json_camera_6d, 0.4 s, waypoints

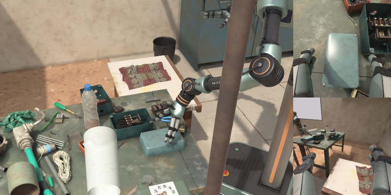R 413 -476 2142, -86 35 -37, -51 -60 62, 126, tips 0 -75 146, 12 74 147, -12 74 147. L 72 137 1521, -51 78 37, -28 -55 78, 126, tips 0 75 145, 12 -74 147, -12 -74 147. Camera 1842, 0 -82 -58
{"right": {"position": [0.413, -0.476, 2.142], "rotation": [0.004, -0.723, -0.691, -0.512, -0.595, 0.619], "gripper": 0.126, "thumb": [0.000, -0.075, 0.146], "index": [0.012, 0.074, 0.147], "middle": [-0.012, 0.074, 0.147]}, "left": {"position": [0.072, 0.137, 1.521], "rotation": [-0.814, -0.294, -0.501, -0.283, -0.553, 0.784], "gripper": 0.126, "thumb": [0.000, 0.075, 0.145], "index": [0.012, -0.074, 0.147], "middle": [-0.012, -0.074, 0.147]}}

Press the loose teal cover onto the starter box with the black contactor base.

{"right": {"position": [0.413, -0.476, 2.142], "rotation": [0.004, -0.722, -0.691, -0.512, -0.595, 0.619], "gripper": 0.126, "thumb": [0.000, -0.075, 0.146], "index": [0.012, 0.074, 0.147], "middle": [-0.012, 0.074, 0.147]}, "left": {"position": [0.072, 0.177, 1.550], "rotation": [-0.814, -0.293, -0.502, -0.284, -0.553, 0.783], "gripper": 0.126, "thumb": [0.000, 0.076, 0.145], "index": [0.012, -0.074, 0.146], "middle": [-0.012, -0.073, 0.147]}}
